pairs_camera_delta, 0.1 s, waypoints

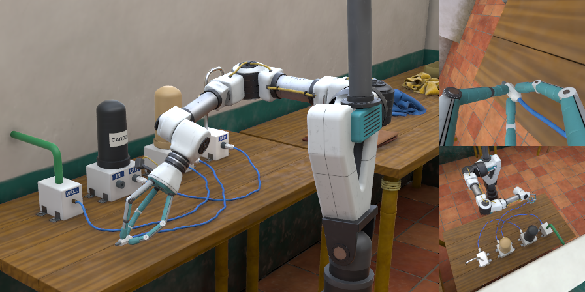R -221 220 1573, -53 81 -24, 51 53 68, 13, tips 0 -12 198, 13 5 199, -12 5 198. Camera 758, 0 -95 -31

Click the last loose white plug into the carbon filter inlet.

position x=+6 y=-30 z=+75 rotation rx=+0.0 ry=+17.7 rz=+6.5 grip=-2 thumb thumb_x=+0 thumb_y=+15 thumb_z=-6 index index_x=-27 index_y=-13 index_z=-12 middle middle_x=+26 middle_y=-13 middle_z=-12
